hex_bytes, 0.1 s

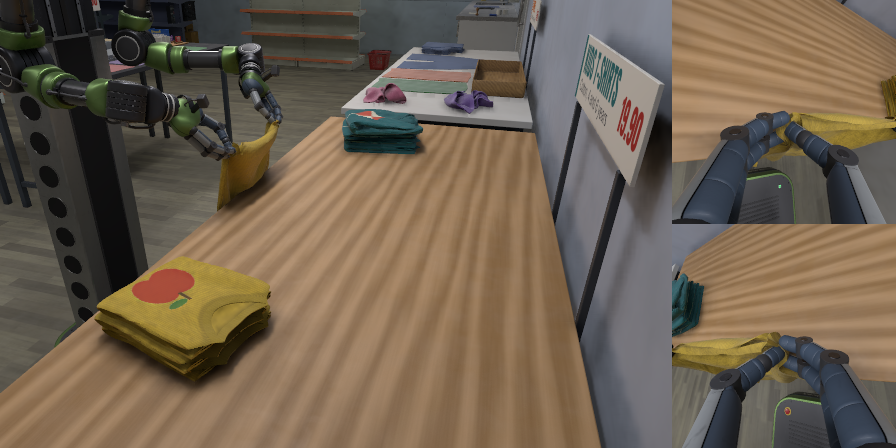R -245 360 1087, 70 70 16, -15 36 -92, 0, tips 0 -8 145, 12 3 147, -12 4 146. L -168 360 1338, 48 70 -53, -40 -36 -84, 0, tips 0 8 145, 12 -3 147, -12 -5 147. Base. Camera 504, 0 45 89, 100 0 0

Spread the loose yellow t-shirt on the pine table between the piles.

7B082984D8077F8803FFF8008008008008008008008008007B37DA84C7EA7EF7EEFF6800800800800800800800800800800800800
